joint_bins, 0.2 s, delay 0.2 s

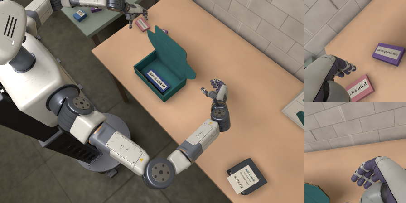R joints 42 74 -53 80 -40 40 173, 584 -398 986, 8 80 -59, 100 -9 0, 42, tips 15 19 124, 21 75 125, 4 75 125, -13 76 121, -28 78 109. L joints 64 43 -76 93 44 -60 49, 634 184 900, 0 0 -100, -99 14 1, 95, tips 15 9 124, 21 -101 126, 4 -102 125, -13 -103 122, -28 -102 104. Torso joints 730. Camera 140 -618 1933, 20 33 -92, 75 -66 -7

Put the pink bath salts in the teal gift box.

128 128 128 128 128 128 128 112 128 128 128 128 128 128 128 128 128 128 128 128 128 128 128 129 127 127 120 132 133 121 255 128 128 128 128 128 128 128 128 128 128 128 128 128 128 128 128
